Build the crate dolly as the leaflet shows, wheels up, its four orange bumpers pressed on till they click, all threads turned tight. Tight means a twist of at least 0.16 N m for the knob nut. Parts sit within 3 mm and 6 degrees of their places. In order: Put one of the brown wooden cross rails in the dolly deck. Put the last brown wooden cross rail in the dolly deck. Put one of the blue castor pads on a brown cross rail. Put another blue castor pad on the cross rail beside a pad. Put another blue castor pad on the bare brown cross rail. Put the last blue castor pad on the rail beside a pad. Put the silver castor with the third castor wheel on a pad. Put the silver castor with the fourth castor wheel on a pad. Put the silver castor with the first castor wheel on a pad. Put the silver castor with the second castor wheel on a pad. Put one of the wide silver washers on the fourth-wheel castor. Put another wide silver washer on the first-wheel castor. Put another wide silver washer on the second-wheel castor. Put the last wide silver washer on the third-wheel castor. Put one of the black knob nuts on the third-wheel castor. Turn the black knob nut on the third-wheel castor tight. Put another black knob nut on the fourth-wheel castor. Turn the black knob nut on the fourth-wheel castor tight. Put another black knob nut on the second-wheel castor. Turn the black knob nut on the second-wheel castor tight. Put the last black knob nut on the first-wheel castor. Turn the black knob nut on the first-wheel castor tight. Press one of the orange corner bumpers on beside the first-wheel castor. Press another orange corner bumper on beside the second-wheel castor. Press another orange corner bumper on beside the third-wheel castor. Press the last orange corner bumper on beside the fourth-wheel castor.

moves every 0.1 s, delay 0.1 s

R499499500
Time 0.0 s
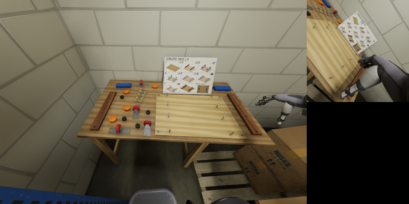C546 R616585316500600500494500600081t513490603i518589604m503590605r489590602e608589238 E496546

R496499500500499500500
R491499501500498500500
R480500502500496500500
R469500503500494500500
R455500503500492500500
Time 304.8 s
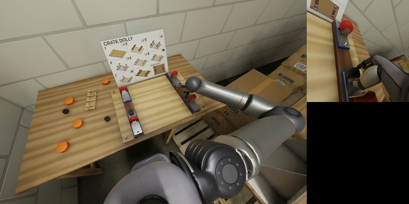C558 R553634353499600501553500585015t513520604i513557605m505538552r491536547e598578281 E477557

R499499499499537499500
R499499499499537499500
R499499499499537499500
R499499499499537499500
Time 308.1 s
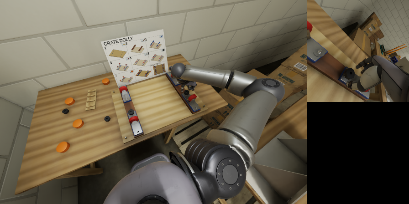C558 R550627352500600500597500525028t513512604i513567606m505537562r491534555e585567300 E477557

R449499483500476500500
R440500480500471500500
R435500478500468500500e476492519
R433500478500467500500e471492521
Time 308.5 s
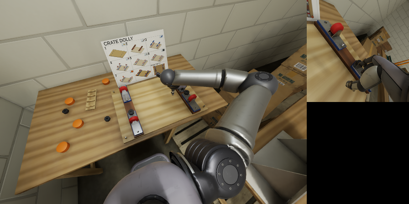C558 R533627347500600500585500552028t513511605i513567606m505537562r491534555e580564304 E477557

R433499477500467500500e468492521
R432499477500467501500e463491521
R432499477499466501500e461489519
R432499477499466501500e459492518
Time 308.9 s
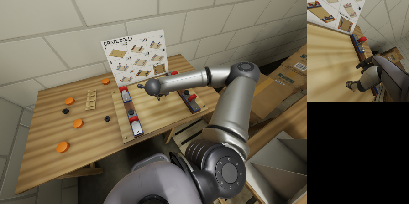C558 R509627339500600500558499581028t513511605i513567606m505537562r491534555e569561312 E477557

R433500477500467500500
R433500478500467500500
R433500478500467500500
R433499478500467501500e456497508
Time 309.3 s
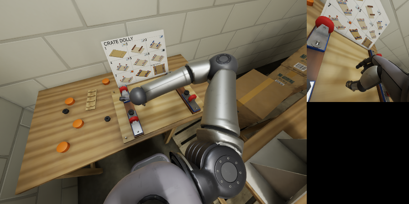C558 R486627332501600500522500598028t513511605i513567606m505537562r491534555e554558318 E477557

R433499477500467501500e457500506
R433499477500467501500e458501504
R433499477500467500500e457501502
R433500477500467500500e458502500
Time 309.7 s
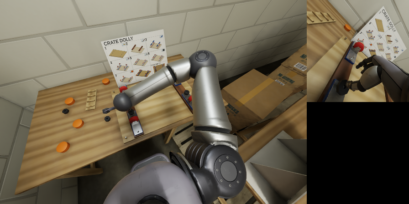C558 R463627324500600500482500598028t513511605i513567606m505537562r491534555e538557320 E477557

R434502478500467501500e459505498
R438507480500469501500e462509497
R446515482500473501500
R457522486500479501500
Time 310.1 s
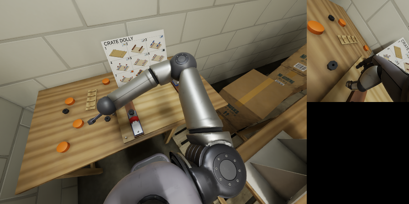C557 R441628317501600500446500584028t513511605i513567606m505537562r491534555e523559320 E477557

R470527490500485501500
R482527494500491500500
R492522497
R497515499
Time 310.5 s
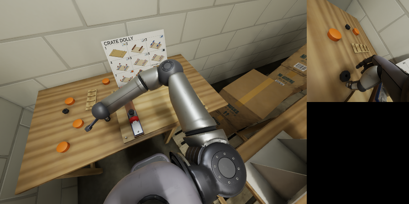C558 R431637313500600500432500573028t513511605i513567606m505537562r491534555e514564319 E477557

hold
R500502500500500501500
hold
hold
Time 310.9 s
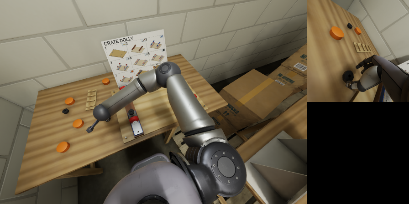C558 R430640313500600500432500573028t513511605i513567606m505537562r491534555e512566319 E477557

hold
hold
R500500499
R501500499
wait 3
R500501499
R500504498
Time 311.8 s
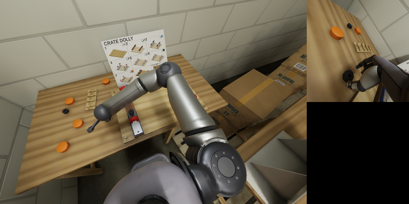C558 R430640313500600500432500573028t513511605i513567606m505537562r491534555e513566319 E477557

R501510498500499499500
R501515498t500505500i500496500
R501516499i500495500
R500514499t500505500i500495500
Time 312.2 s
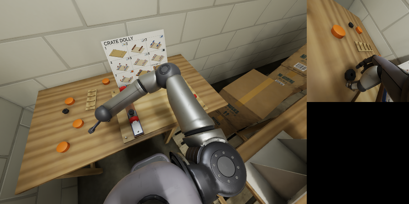C558 R431643313500600500431500573027t513512605i513567606m505537562r491534555e512568319 E477557

Rt500505500i500494500
Rt500504500i500494500
R500501499t500504500i500494500
R500500499t500500499i500498500
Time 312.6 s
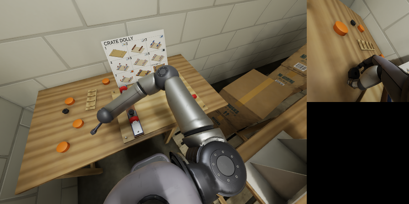C558 R431647313501600500431501572018t513518605i513560606m505537562r491534555e511570319 E477557

Rt500506499i500493498m500500499
Rt500512498i501488497m500500497r500500497
Rt501515497i502486496
Rm500500497
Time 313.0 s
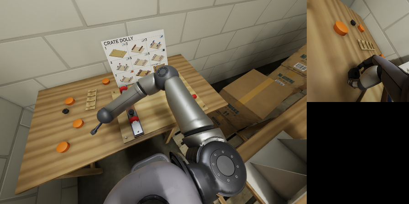C558 R431647313501600500431501572016t513518604i513558605m505537561r491534554e511570319 E477557

Rt501516496i502485496m500500497r500500498
R500499500r500500498
R503495503500499501500m500500497r500500498e509500503
R507488507500497501500
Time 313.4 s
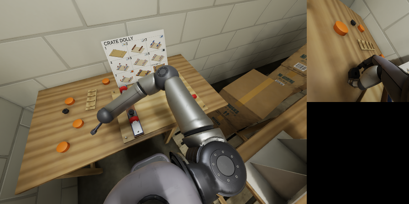C558 R431647313501600500431501572016t513519604i513558605m505537557r491534551e511570319 E477557

R514476515500494501500m500500498r500501498
R521465523501490501500m500500498
R531458532500486500500
R538457539500483500500m500500498r500501498e558470501
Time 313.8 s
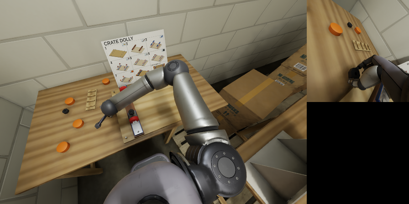C558 R436638319499600500425499566016t512519604i513558605m505537555r491535549e519565320 E477557

R541463544500482500500e560478498
R541473545500482500500e555488496
R536484540500484500500
R530493534501486500500
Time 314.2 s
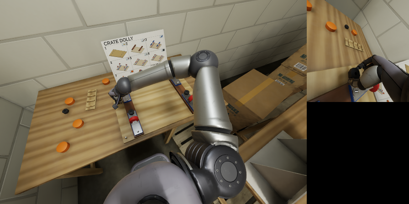C558 R450627334499600500413500549016t512519604i513558605m505537553r491536547e539557320 E477557

R521502524501490500500
R514507515501493500500
R507510507500496499500
R503510502
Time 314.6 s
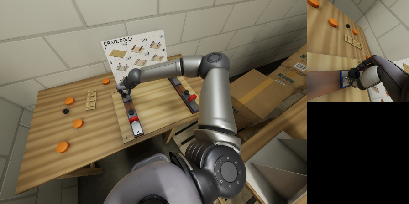C558 R457627342499600500408499539016t512519604i513558605m505537553r491536547e548558319 E477557

hold
R499503499
hold
hold
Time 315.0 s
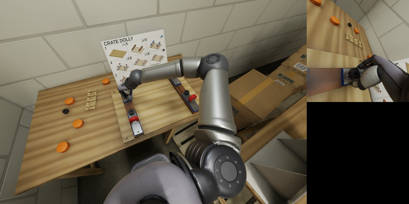C558 R458630343500600500407500538016t512519604i513558605m505537553r491536547e548559320 E477557

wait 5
R498499498
R498500498
R498501498
R499503499
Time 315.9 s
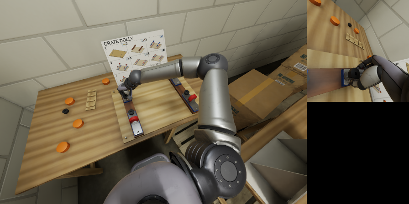C558 R457630342500600500408500538016t512519604i513558605m505537553r491536547e547559320 E477557

R499504499
R499504499
R499504499
R499504499
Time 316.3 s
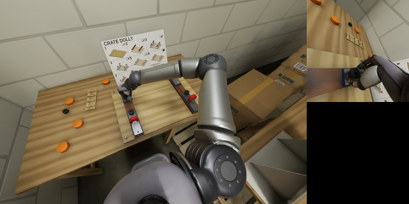C558 R457631342500600500407500538016t512519604i513558605m505537553r491536547e547560320 E477557

R499504499
R499504499
R500503499
hold
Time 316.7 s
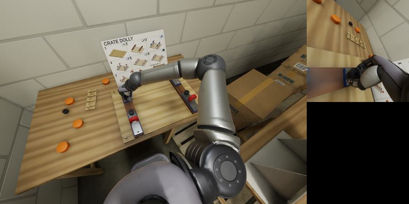C558 R457633342500600500408500538016t512519604i513557605m505537553r491536547e546560320 E477557

hold
Rt502511497i502489497m500501500
Rt501504499i501496499m500501500
Rt500499500i500501500m500499500
Rt500498500i500502500m500499500
Rt500497500i500503500
R499500499t500496500i500504500
Rt500495500i500506500m500500504r500499504
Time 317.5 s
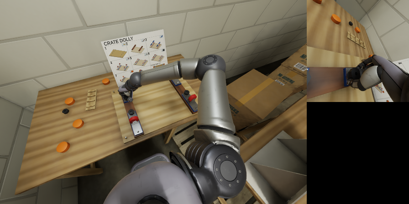C558 R457633342500600500408500538019t512517604i513560605m505537553r491536547e547560320 E477557

Rt500497500m500500505
Rm500501506r500499504
Ri500501500m500500505r500499504
Rm500500504r500499504
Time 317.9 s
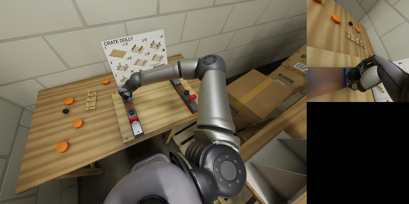C558 R457633342500600500407500538026t512513604i513566605m505537558r491535551e546560320 E477557

R502499497
R506498497m500500502r500500502
R510498501
R514499507
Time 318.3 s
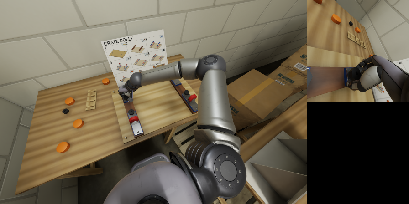C558 R458633342500600500407500538026t512513604i513566605m505537562r491534555e547560320 E477557

R517500507
R519500504i500497500e518504496
R519500496
R517500489i500494499
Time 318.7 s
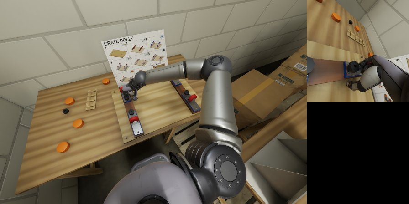C558 R463633344500600500407500538028t512512604i513570606m505537562r491534555e552561319 E477557

R511499482i501492499
R504499477
R495499475i502493500
R487500477
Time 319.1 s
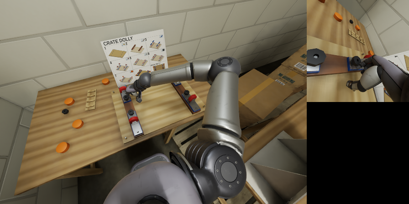C558 R468633340500600500408499539025t512512604i512563604m505537562r491534555e557560316 E477557

R481501485i501502501
R479502494i501506501
R479502503i500508501
R482501510i500509501
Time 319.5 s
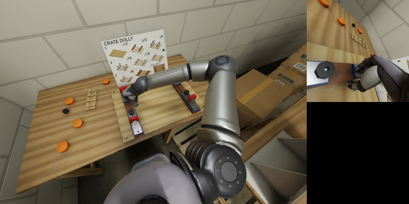C557 R463633335500600500408500538022t512513604i514558604m505537562r491534555e554560319 E477557

R487500517i499509501
R494500520i499508501e494503502
R503500520i498507500e501505501
R510500517i498503500e509505499
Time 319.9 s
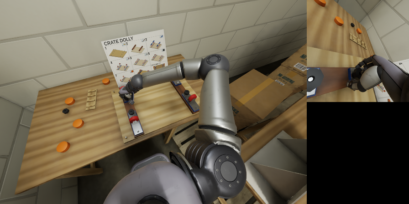C557 R459633340500600500407500538027t512513604i514567606m505537562r491534555e549560320 E477557

R516499510i499499500
R518499503i500496500
R518499495
R516500489i500494499
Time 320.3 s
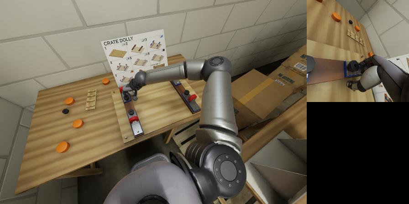C558 R463633344500600500407500538029t512512604i512571606m505537562r491534555e552561319 E477557

R511500482i501492499
R504499478i502491500
R495499475
R486500477i502498500
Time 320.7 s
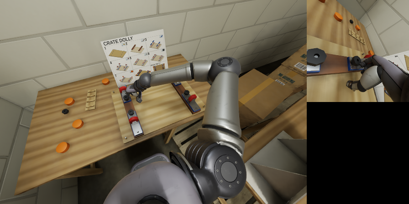C558 R468633340500600500408499539025t512512604i511564605m505537562r491534555e557560317 E477557

R480501485
R478502494i501505501
R479501503i500508501
R482500511i500509501e483503505
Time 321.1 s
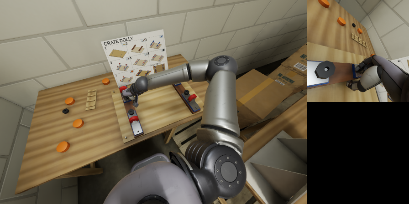C557 R463633335500600500408500538022t512513604i514558604m505537562r491534555e553560319 E477557

R488499516i499507500
R495500519
R503500519i498505500
R510500517
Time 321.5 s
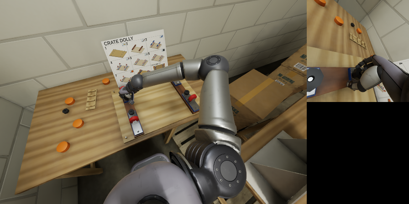C557 R459633340500600500407500538027t512513604i514567605m505537562r491534555e549561320 E477557

R516499510i499499500
R518499504i500497500
R518499495i500496500
R516500488i500495500
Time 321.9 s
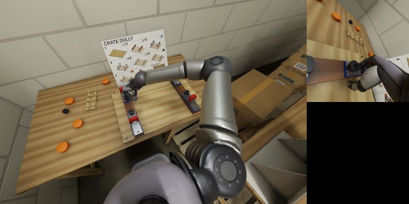C558 R463633344500600500408500538028t512512604i512570605m505537562r491534555e552561319 E477557

R511500482i501493500
R504500478i502492500
R495500476i502492500e501501500
R486500477i502497500e493502503
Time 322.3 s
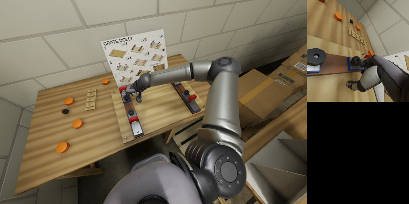C558 R468633341500600500408500539026t512512604i511565605m505537562r491534555e557560317 E477557

R480501485i502502501
R478501493i501505501
R479501503i500507501
R482501510i500508501
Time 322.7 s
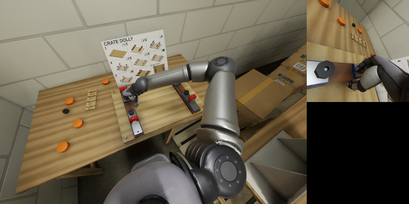C557 R463633335500600500408500538022t512513604i514558605m505537562r491534555e554561319 E477557

R488500516i499509501
R493500519i499509500
R494500517
R494500511i498504500
